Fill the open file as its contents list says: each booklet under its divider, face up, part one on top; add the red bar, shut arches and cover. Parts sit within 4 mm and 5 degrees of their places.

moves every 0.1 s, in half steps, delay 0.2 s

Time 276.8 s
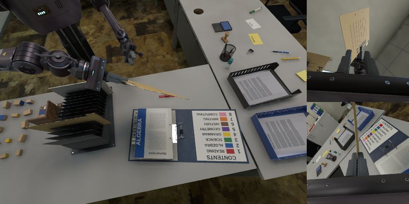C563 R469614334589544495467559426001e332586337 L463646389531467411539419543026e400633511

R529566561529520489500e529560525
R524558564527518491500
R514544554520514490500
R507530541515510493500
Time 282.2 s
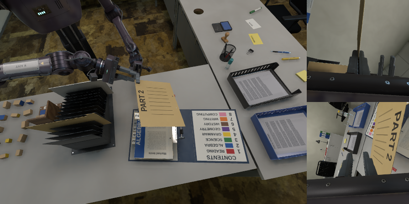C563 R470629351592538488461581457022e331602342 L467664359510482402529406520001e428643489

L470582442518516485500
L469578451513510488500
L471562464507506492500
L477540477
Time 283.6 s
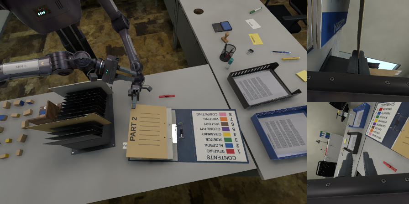C563 R470629351592538488461581457022e331602342 L458691340494499400517401500001e437644468

hold
R483504500497494503491 L513498500
R467510499493488508500 L525500501
R452516498488480510500 L529500502
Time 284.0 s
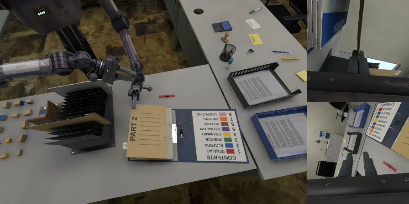C563 R468630351591539490461580454022e330602342 L460691340494499400517401500001e437644468

R445520499486474514500 L526502503
R438522501486472516500e463466485 L521504501
R437524505485472518500 L512508502
R437524505485472518500 L504512501
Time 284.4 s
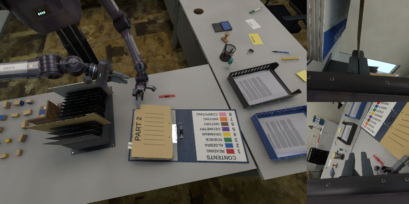C563 R456635351587548502463570439013e321597339 L465693341494499400517401500001e441642465

R438522507483472517500 L499512502
R436520511483472517500 L497518501
R434516512485472518500 L497520501
R431516514485472518500 L499514502
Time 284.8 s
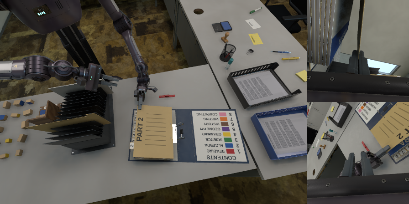C563 R442640352579560513469557424013e313591337 L466696341494499400517401500001e441642462

R431516514485472518500
R428514517485472518500e478464496
R424512517485472518500
R421510518485472518500
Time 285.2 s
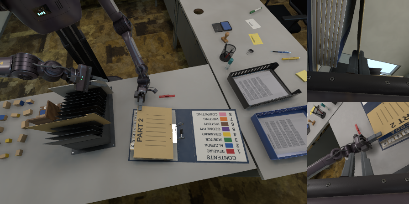C563 R427644355566572521480544412013e307584336 L466698341494499400517401500001e441642460

R419508520485472518500
R414508520483472517500
R410508519482472519500
R410508521484472520500
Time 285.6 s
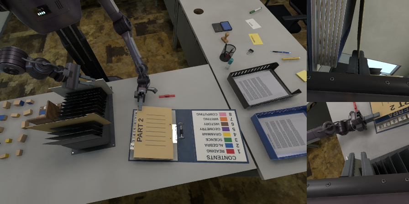C563 R408646358551583524494531405013e300578337 L466698341494499400517401500001e441642460

R409510522485472518500
R409514522485474518500
R413518522485476518500e478480509
R434522517489482513500e483490505
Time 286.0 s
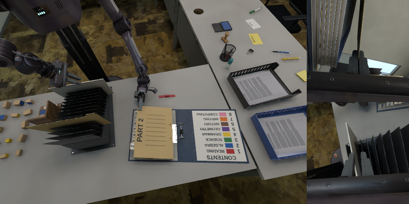C563 R388648363535591522510520403013e292575339 L466698341494499400517401500001e441642460

R459524513493488508500e492500504
R480518510
hold
hold
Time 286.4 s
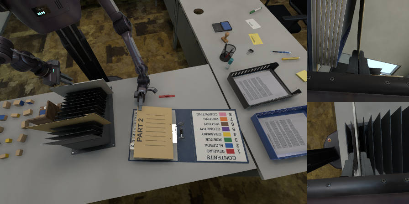C563 R380653365528594520517516403013e289573340 L466698341494499400517401500001e441642460

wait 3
R501498503
R503498503
hold
hold
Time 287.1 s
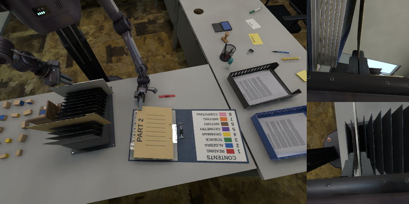C563 R381652365528594520517516403013e290573340 L466698341494499400517401500001e441642460

hold
R498514506 L499496502500500500528
R497530508
R497538508
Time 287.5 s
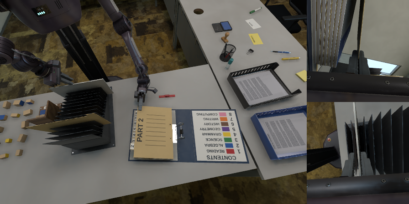C563 R381654365528594520517516403013e290574340 L466698341494499400517401500001e441642460

R499538508
R497536508
R497532508
R498518506
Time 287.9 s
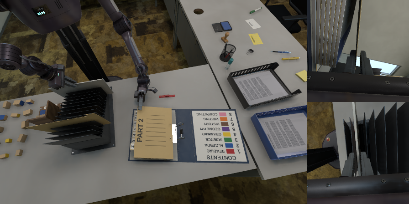C563 R381663366528594521517516403013e291578340 L466698341494499400517401500029e441642460

L497498501
hold
R499498502500500500487
hold
hold
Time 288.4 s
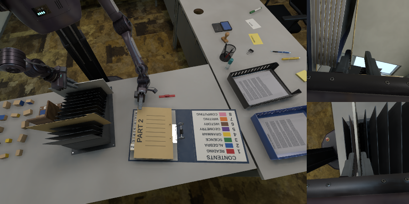C563 R381665367528594521517516403013e291579340 L466698340494499400517401500029e441642460

hold
hold
hold
R499496502 L497498503498502499500
R500476500 L483498511498508499500
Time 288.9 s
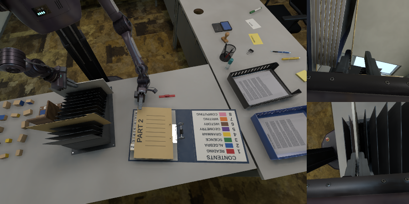C563 R381665367528594520517516403004e291579340 L466698340494499400517401500029e441642460

R501448496 L470498519500514500500
R508420495499500496500 L459498526500518500500
R512400496502500490500e483462505 L457494531500520500500e507500505
R522392493504502484500e480462510 L470482547499514502500e503500544
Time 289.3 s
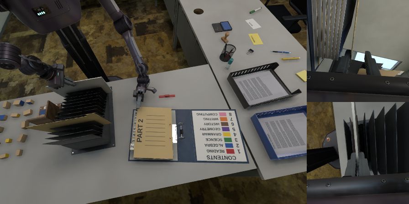C563 R382652366530593521517516403004e290575340 L459698344482499402516401499029e443641463

R531394490503502480500e480470510 L485468560497504503497e499502578
R541396493505502474500e481480510 L497448567491492507500e481504593
R551398493506504470500 L508428567487484512500e460502592
R560400492507508469500 L509420563486478516500
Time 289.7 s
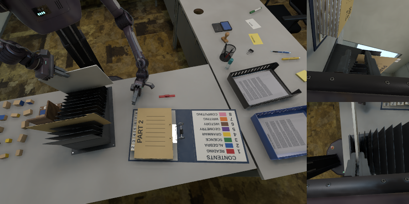C563 R390629364545586523518517403004e284569342 L456689357483494402521402502026e441642478

R567404492508510467500 L512416562483476517500
R574410490508510467500 L514414562481476517500
R581418489510512467500 L514414562481474517500
R589428483513516471500 L514414562482474519500
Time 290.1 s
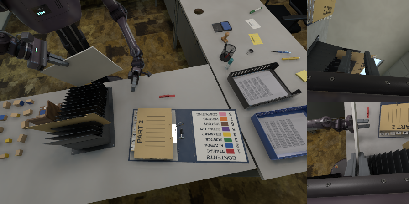C563 R405609361566571524515518403004e284567342 L459671370502481402530406518026e427641496

R593442478516520474500 L514416562482474519500
R594462474519524477500e550512480 L512418560481476517500
R596480469521526482500e559514479 L511424557482478515500
R593500466524526487500e566522481 L509442546487482512500
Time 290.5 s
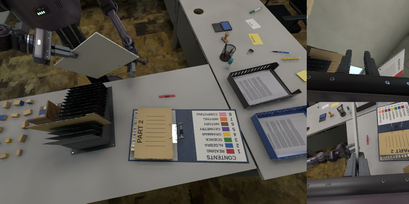C563 R426598356581555520504529404004e293569339 L461653384522471407537414535026e410637507

R589512464523528489500e566526483 L507460532491486507500
R585524465524528492500e568530488 L504478518494492504500
R581532470526528492500e569534493
R576540477525528494500
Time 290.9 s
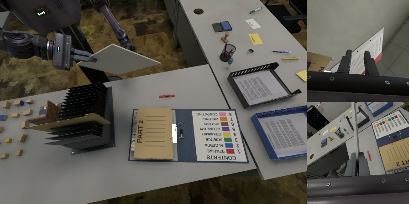C563 R443600349587547513490544411004e308574335 L463646389532468411538418543026e399634511

R573548482525528494500
R570552489525526494500
R565558496527526495500
R562564505527526495500e562550516
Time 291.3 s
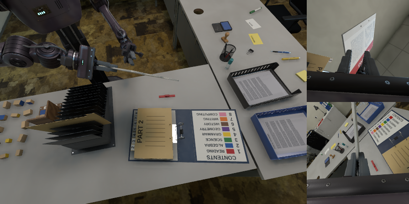C563 R462612344591541502473563427004e322583336 L463646389532468411539419543026e399634511

R558570517525526494500e558552521 L497498501
R551572529525526494500e556556527
R542572536523524495500
R529558536518518496500
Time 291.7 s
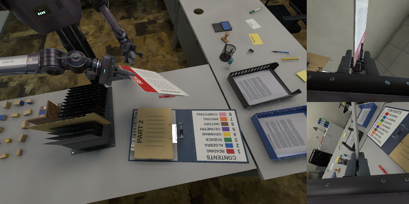C563 R475627348592538492463577448004e334594340 L463646389532468411539419543026e399634511

R517544530512510496500
R507522517505504498500
hold
R495496502501500498500
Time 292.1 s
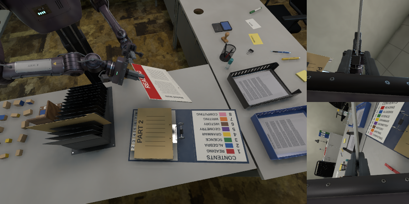C563 R479635353592538488461581456004e340602345 L463646389532467411539419544026e399634511

hold
L498498499
L504492484
L507486469
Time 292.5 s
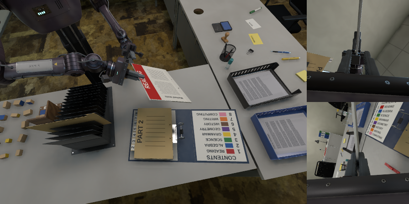C563 R479635353592538488461581457004e340603345 L463646389532468411539419543026e399634510

L511482457
L513482453
R497496501 L510482459
L509486469
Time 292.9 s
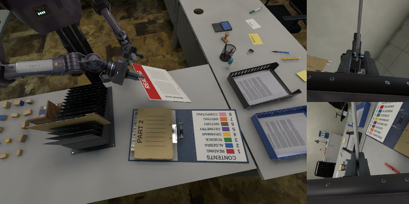C563 R479635353592538488461581457004e340603345 L466642379532467411539419544026e403638505

L504492482
hold
hold
L497496503500502500474
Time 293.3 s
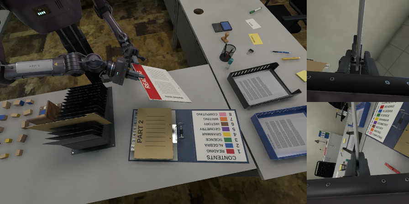C563 R479635353592538488461581457004e340602345 L468641376532467411539419543026e404640501

hold
L497498501500500500500
hold
hold
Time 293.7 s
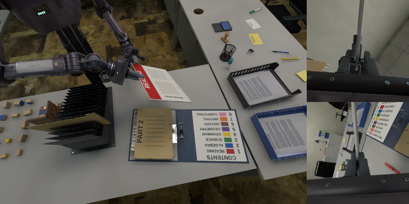C563 R479635353592538488461581457004e340602345 L468641376531468411539419543009e405640501

R496498501499500497500
R496498501499500497518
hold
hold
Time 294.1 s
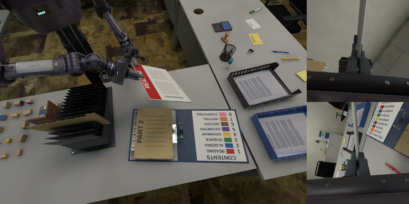C563 R479635353592538488461581457004e340603345 L467641376531468411539419543004e405640502

hold
R497498501
R497498501500500500500
R496498501
R487492500 L502500501
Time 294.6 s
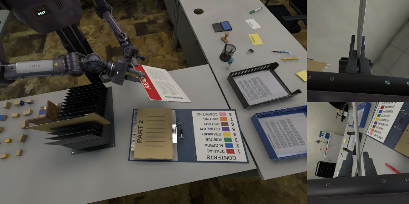C563 R479635353592537488461581457022e340603345 L468641376532469411540419543004e404640502

R477486498 L509504503
R466480494e471488485 L516508504
R460476494 L517512500499500497500
R465480496 L506528483505506491500
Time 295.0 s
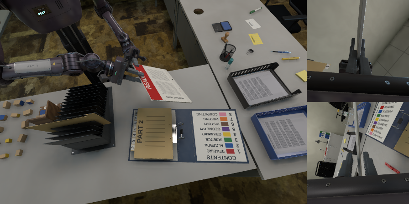C563 R475632352592538488461581457022e336602343 L470643376532468411540419543004e406640501

R477488498 L490546462512512485500
R490494498 L482564445517516483500
L479574435520520480500
R497498501 L478578432521522478500
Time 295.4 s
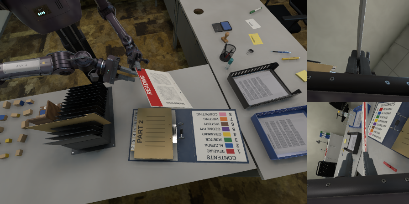C563 R470629351592538488461581457022e331600341 L469653369522474406536413532004e416642497

L478580432521520478500
L475582434521520478500
L474582437520518480500
L472580443517514483500
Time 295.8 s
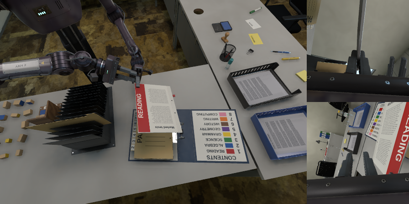C563 R470629351592538488461581457022e331600341 L465671353502488401525404512004e431644486

L468576448511510487500
L469560461505506491500
L475540476
L486518491
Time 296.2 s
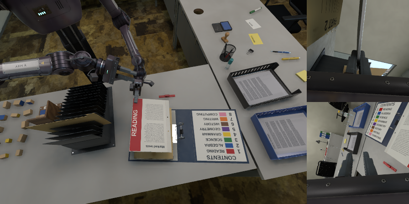C563 R470629351592538488461581457022e331600341 L459688342493498400517401500004e437644471

L494504500
hold
hold
hold
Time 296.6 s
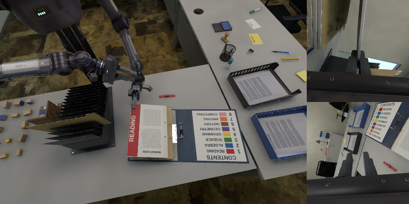C563 R470629351592538488461581457022e331600341 L458691341493499400517401500004e437644468

hold
R496498501
hold
R496498501
hold
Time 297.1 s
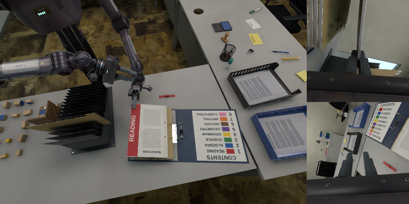C563 R470629351592538488461581457022e331600341 L458691341493499400517401500004e437644468

hold
R490496488496492501491 L511496500
R480492472490484503500 L523498500498502499500
R473490456487478506500 L530498498
R466490452484472509500e478458484 L528500499
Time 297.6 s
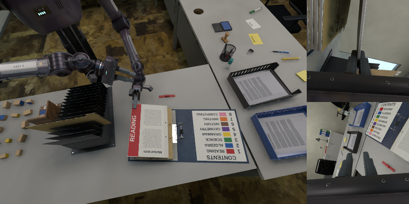C563 R468629348592538492463579452022e328599340 L461691340493499400517401500004e439643467

R457490453481470510500e476450483 L519502500
R452490455481470512500 L510506502
R449492458480472514500 L504508501
R448492462480472514500 L499510502
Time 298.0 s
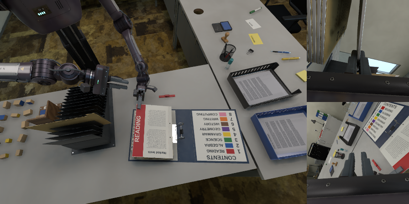C563 R459627336588546508470567432013e322589337 L466693340492499400517401500004e441642464

R445492465481472517500 L497514501
R442490466481472519500 L497516501
R438490467481474519500 L497510501
R433490467481474519500e493446495
